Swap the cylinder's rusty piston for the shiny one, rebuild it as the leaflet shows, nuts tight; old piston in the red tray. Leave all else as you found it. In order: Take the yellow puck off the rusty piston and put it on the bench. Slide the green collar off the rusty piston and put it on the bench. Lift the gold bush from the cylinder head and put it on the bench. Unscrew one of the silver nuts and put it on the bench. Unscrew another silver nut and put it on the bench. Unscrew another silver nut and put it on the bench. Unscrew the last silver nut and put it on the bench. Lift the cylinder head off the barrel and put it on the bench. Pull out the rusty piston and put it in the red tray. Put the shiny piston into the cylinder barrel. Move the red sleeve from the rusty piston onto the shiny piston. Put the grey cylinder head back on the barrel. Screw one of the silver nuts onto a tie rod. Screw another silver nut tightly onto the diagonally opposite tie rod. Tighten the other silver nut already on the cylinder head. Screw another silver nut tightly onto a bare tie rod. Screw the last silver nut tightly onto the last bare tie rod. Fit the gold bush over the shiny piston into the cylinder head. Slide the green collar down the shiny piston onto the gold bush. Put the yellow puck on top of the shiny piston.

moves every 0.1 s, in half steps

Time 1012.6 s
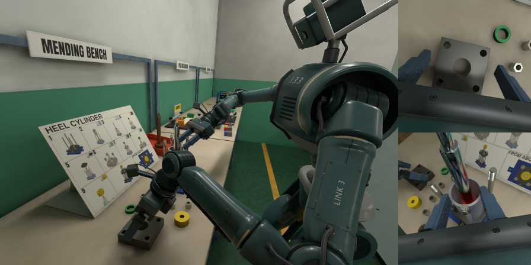C517 R485567423428555457449499586049e553531514 L463600356452587512524500597107e545569301

R569488542 L503546501
R564476542501500497500 L502532499500500500460
R545462548504500494500e548454540 L502516499500500500460
R520452557505500491500e544436535 L500506500500500500460
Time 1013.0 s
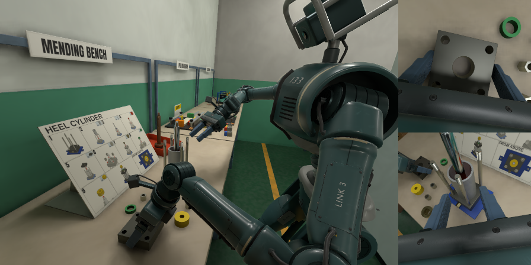C517 R497562432430557458449500586049e565527524 L464606356452587513525500597093e547571301

R494452570505500491500 L500500500500500500460
R475454583505500491500 L501500502500500500490
R470454587505500491500 L499500503500500500490
R478454588505500491500 L499500503500500500490
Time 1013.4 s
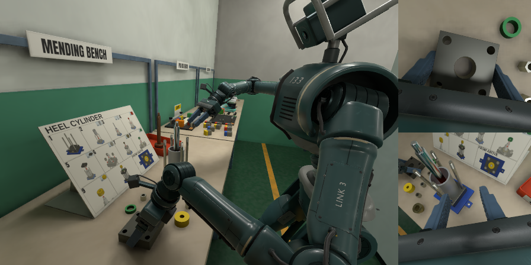C517 R493551451434564461449500586049e576515530 L464606356452587512525500597088e547571301

R492452591504500489500
R502452591506498489500
R514452588508498488500 L500500500
R522452586507500486500
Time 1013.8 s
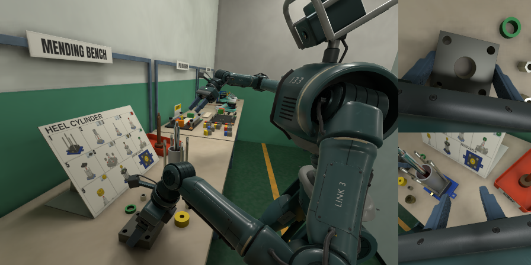C517 R494540471440571464448500586049e587510533 L464606356452587513525500597088e547571302

R529454577507500486500
R531460565506500489500e539486505
R524474546506500493500
R516484528
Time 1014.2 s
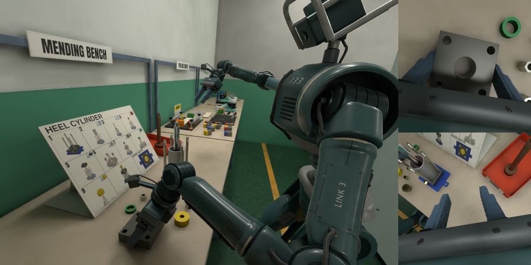C517 R500533483445576467448500586049e595508534 L464606356452587513525500597088e547571302

R509494511501500497500
R502498504
hold
hold
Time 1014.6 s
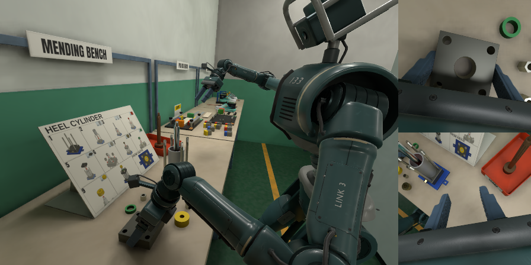C517 R500532484445577467448500586049e596508535 L464606356452587513525500597088e547571301

L500488500
L500474500
L498442501
L499414503
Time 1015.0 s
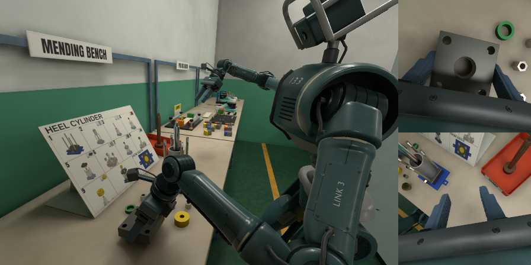C517 R500532484445577467448500586049e596508535 L464599356453587512525500597088e545570301

L504392509
L508388518
L513392529
L520400541e445468515
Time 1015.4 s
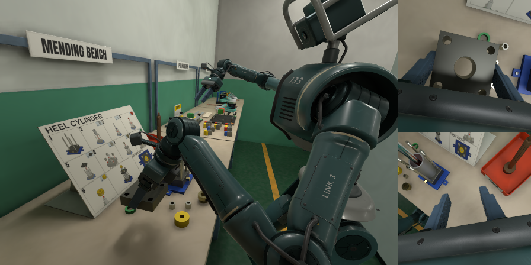C517 R500532484445577467448500586049e596508535 L466578360453587512525500597088e537565303

L526406554e435450511
L530414563e429440513
L535422570e430440524
L537428575e429438533
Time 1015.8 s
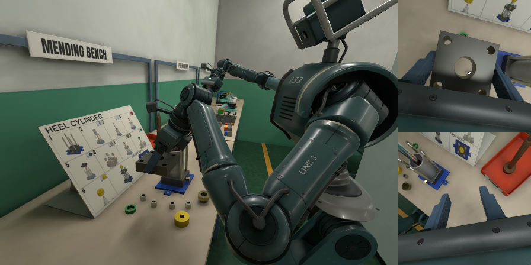C517 R500532484445577467448500586049e596507535 L472561374453587512525500597088e522554306

L539430579e430436544
L538432577501500502500e434432549
L538432577e438424558
L538434577e444416562
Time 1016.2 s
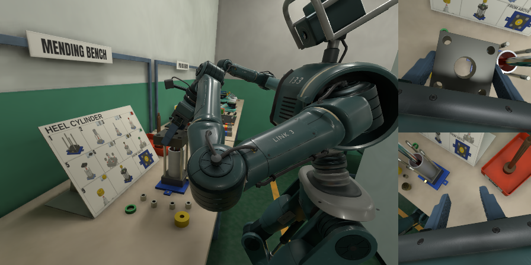C517 R500532484445577467448500586049e596507535 L480548391452587512525500597088e508539317

L538434577e452410565
L537432575e462400567
L536436572e473394562
Re500500500 L533444566e485404555
